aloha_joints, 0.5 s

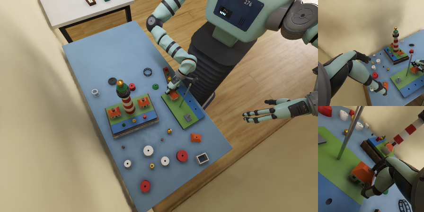R joints 53 27 -79 103 48 -107 141, 426 -31 55, 4 8 -100, 96 -28 1, 24, tips 13 14 91, 13 64 92, 5 37 57. L joints 55 93 -35 106 134 -68 37, 465 297 410, -13 -41 -90, -95 30 0, 81, tips 13 10 103, 18 -89 104, 3 -90 105. Torso joints 295. Base. Camera 814 159 819, -32 -23 -92, -66 75 5
[0.959, 1.631, -0.613, 1.847, 2.346, -1.192, 0.645, 1.00, 0.013, 0.010, 0.103, 0.018, -0.089, 0.104, 0.003, -0.090, 0.105, 0.933, 0.469, -1.378, 1.792, 0.845, -1.871, 2.469, 0.30, 0.013, 0.014, 0.091, 0.013, 0.064, 0.092, 0.005, 0.037, 0.057, 0.295, 0.000, 0.000, 0.000]

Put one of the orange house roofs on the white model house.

[0.959, 1.631, -0.613, 1.847, 2.346, -1.192, 0.645, 1.00, 0.013, 0.010, 0.103, 0.018, -0.089, 0.104, 0.003, -0.090, 0.105, 0.931, 0.471, -1.377, 1.792, 0.842, -1.867, 2.467, 0.32, 0.013, 0.013, 0.091, 0.013, 0.065, 0.092, 0.005, 0.037, 0.057, 0.295, 0.000, 0.000, 0.000]
